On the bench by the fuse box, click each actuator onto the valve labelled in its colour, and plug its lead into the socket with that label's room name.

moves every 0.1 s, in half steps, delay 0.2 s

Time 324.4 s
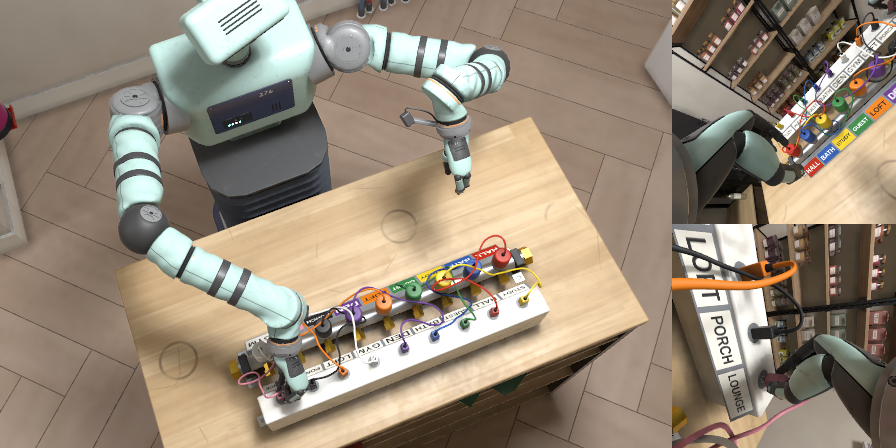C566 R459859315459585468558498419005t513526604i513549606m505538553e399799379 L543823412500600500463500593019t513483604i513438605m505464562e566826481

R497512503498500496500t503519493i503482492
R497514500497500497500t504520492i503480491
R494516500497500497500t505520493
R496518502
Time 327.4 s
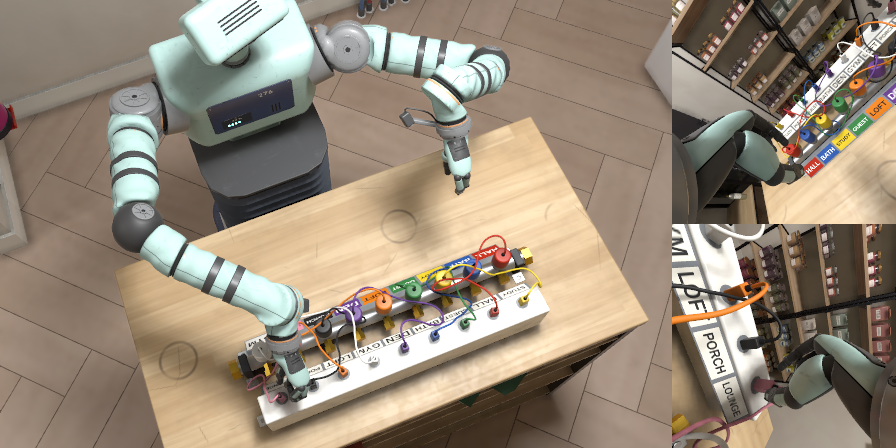C566 R462851318464589472558498419019t512517605i514561605m505536559e399794380 L543823412500600500463500593019t513483604i513438605m505464562e566826481

R502484504
hold
hold
Rm500500501
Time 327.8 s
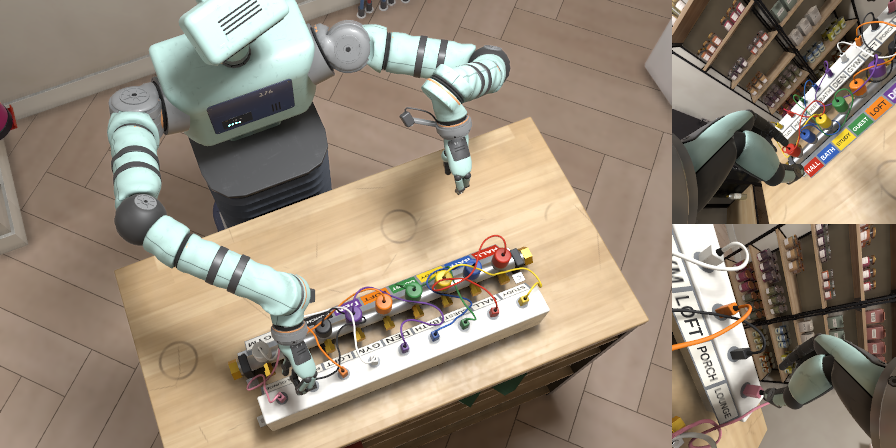C566 R464846319464589472558498419019t512517605i513561605m505536562e400792381 L543823412500600500463500593019t513483604i513438605m505464562e566826481

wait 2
R484480510505502494500t501495500i500505500
R465462517509504486500t501489500i500511500
R447452526514504480500t500487500i500513500
R436448532518504476500
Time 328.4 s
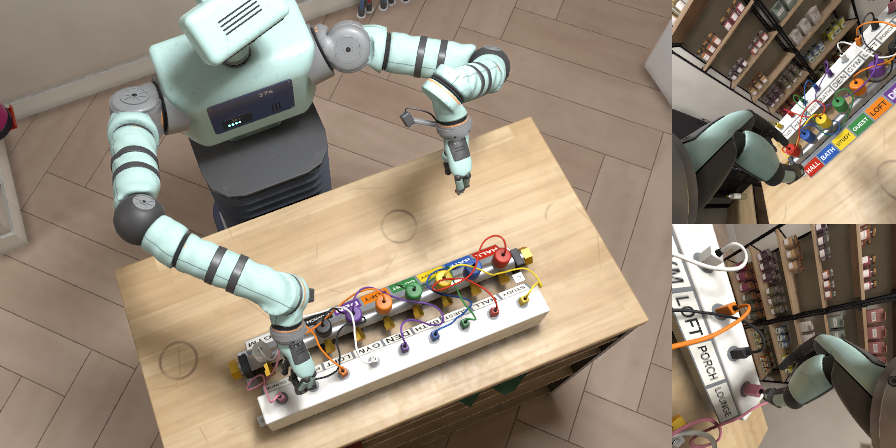C566 R463844320467591475557498418022t513515605i513564605m505536563e394789381 L543823412500600500463500593019t513483604i513438605m505464562e566826481

R429448534520506473500
R426452535522508471500
R428456536519508474500t500499500
R433460535518506479500
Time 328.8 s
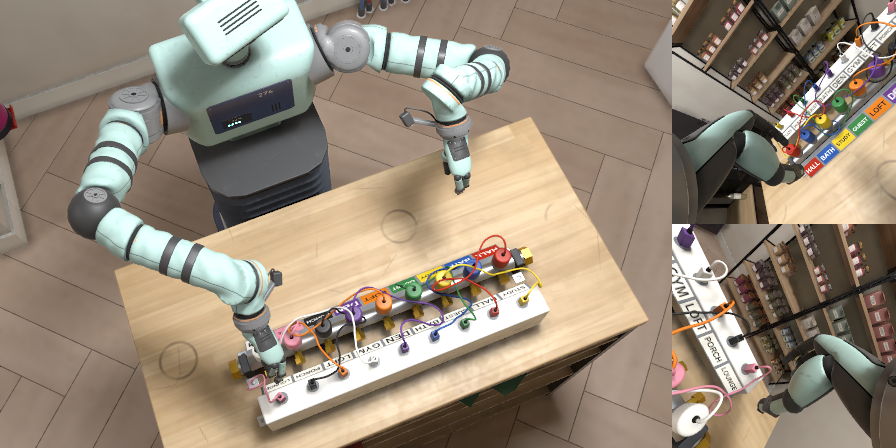C566 R450833327484598488554498416039t512504605i513575605m505536563e373785383 L543822412500600500463500593019t513483604i513438605m505464562e566826481

R443468530514504483500
R457476524509502489500
R476486513
hold
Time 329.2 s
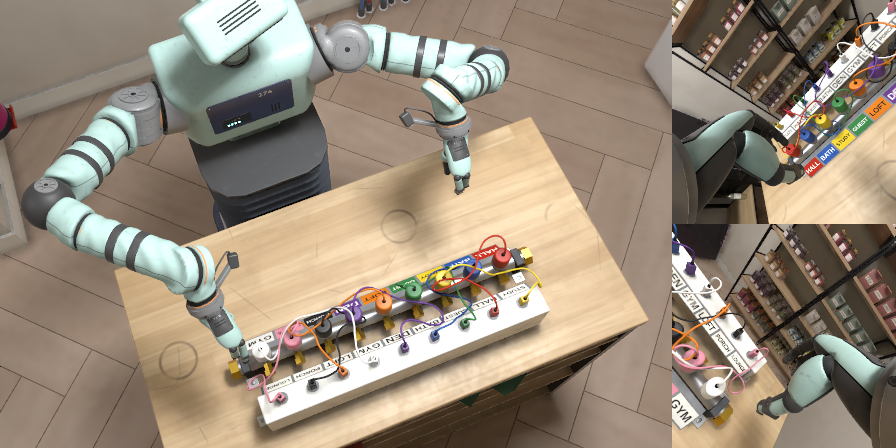C566 R437826334499600499550499414040t513503605i513575605m505536563e357784388 L543822412500600500463500593019t513483604i513438605m505464562e566826481

hold
hold
hold
hold
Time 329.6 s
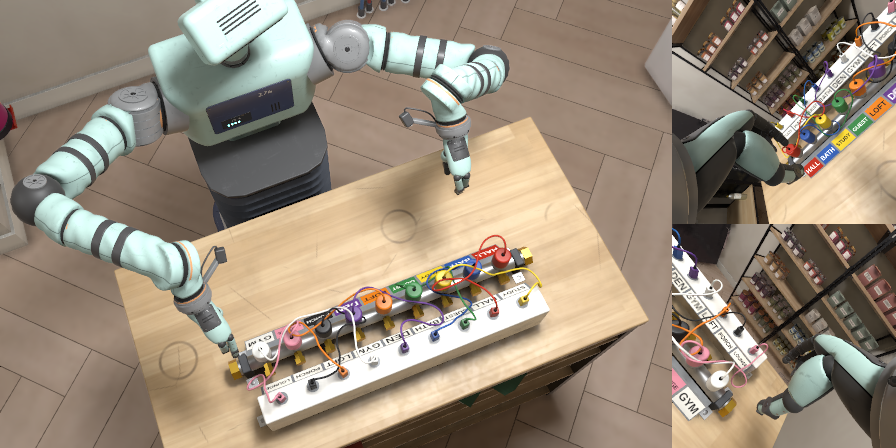C566 R435825335499600500550500413040t513503605i513575605m505536563e356784388 L543823412500600500463500593019t513483604i513438605m505464562e566826481

hold
hold
hold
hold
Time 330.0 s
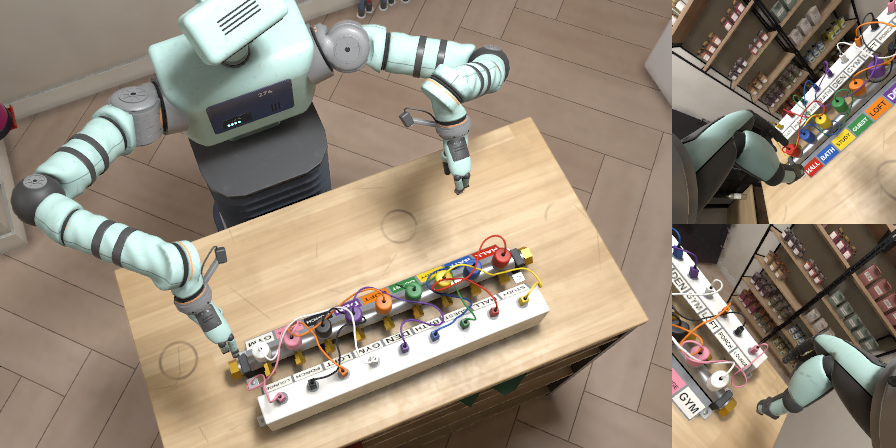C566 R435825335499600500550500413040t513503605i513575605m505536563e356784388 L543822412500600500463500593019t513483604i513438605m505464562e566826481

hold
hold
hold
hold
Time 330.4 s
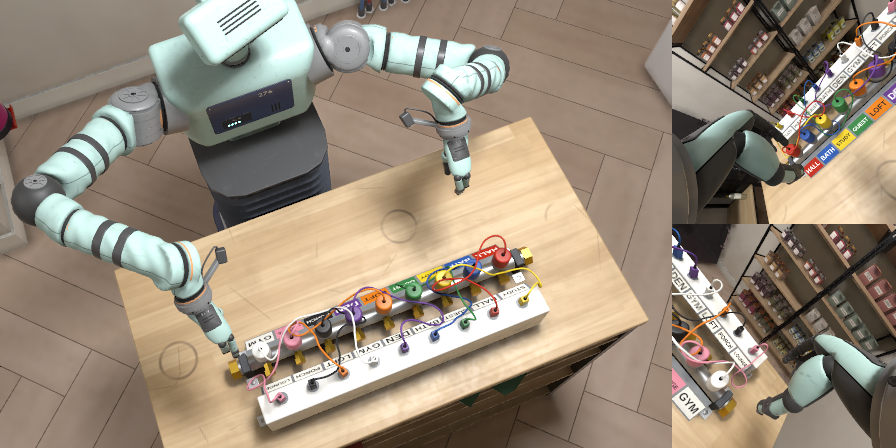C566 R435825335499600500550500413040t513503605i513575605m505536563e356784388 L543823412500600500463500593019t513483604i513438605m505464562e566826481

hold
hold
hold
hold
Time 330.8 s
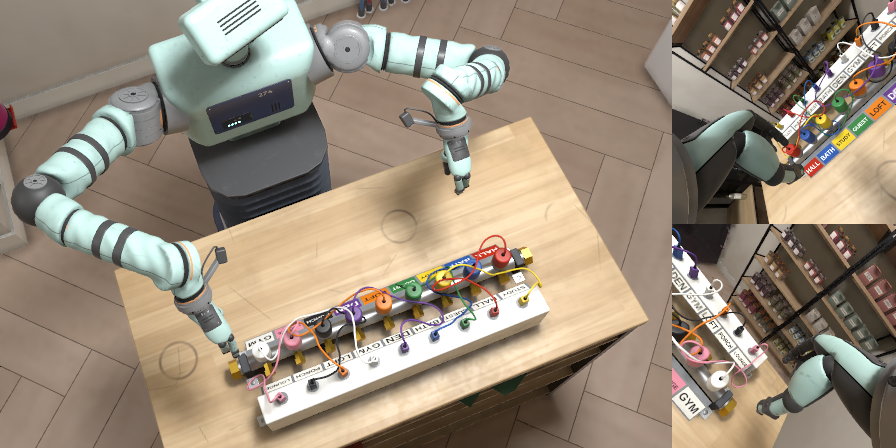C566 R435825335499600500550500413040t513503605i513575605m505536563e356784388 L543823412500600500463500593019t513483604i513438605m505464562e566826481

done
